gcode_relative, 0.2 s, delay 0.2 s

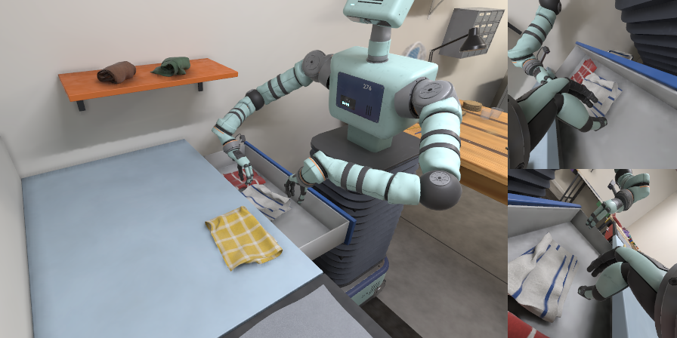R 461 -150 778, 0 21 -98, 0 98 21, 30, tips 12 18 104, 18 61 105, 4 60 105. L 388 45 795, 0 0 -100, 9 100 0, 31, tips 13 -18 104, 18 -61 105, 3 -61 105. Base. Camera 977 623 1414, -49 -69 -53, -83 56 3

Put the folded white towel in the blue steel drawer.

T1 G91 G1 X0.0 Y0.0 Z0.0 A0.0 B0.0 C0.0 S29.9
T2 G91 G1 X8.0 Y-17.3 Z-18.7 A0.1 B-0.2 C-6.4 S35.5
T2 M100 (thumb) -0.1 1.7 0.0
